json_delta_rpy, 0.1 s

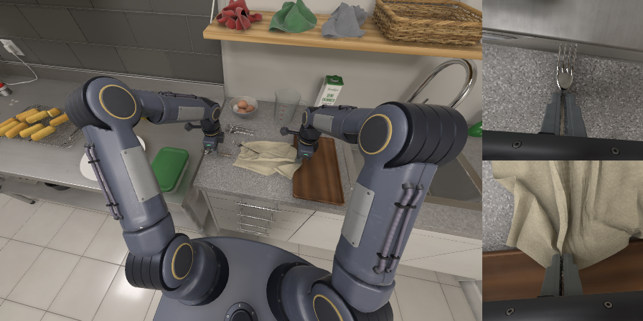R 519 -133 44, 0 0 -100, 100 0 0, 2. L 504 223 33, 0 0 -100, 100 6 0, 5. Base. Head 11 54. Camera 46 15 635, 58 12 -81, 20 -98 0

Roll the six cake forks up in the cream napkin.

{"right": {"grip": 0.00}, "left": {"position": {"x": 0.2, "y": 1.1, "z": 0.0}, "grip": 0.02}}
